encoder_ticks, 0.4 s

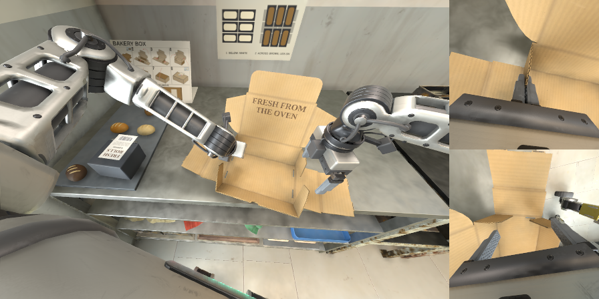R joints 89 39 -96 110 -95 84 -36, 417 -133 123, 4 -1 -100, -95 -29 -4, 106. L joints 96 30 -127 115 -143 62 -72, 476 120 53, 60 0 -80, 0 -100 0, 2. Torso joints 472. Base. Head 19 49. Camera 114 25 482, 62 21 -75, 32 -95 0
3063,2493,961,3294,965,3007,1635,106,3139,2391,602,3351,421,2748,1232,2,472,0,0,2048,2263,2603

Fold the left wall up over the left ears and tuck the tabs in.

3045,2482,973,3252,1004,3018,1781,110,3137,2391,601,3352,414,2751,1236,0,472,0,0,2048,2263,2603
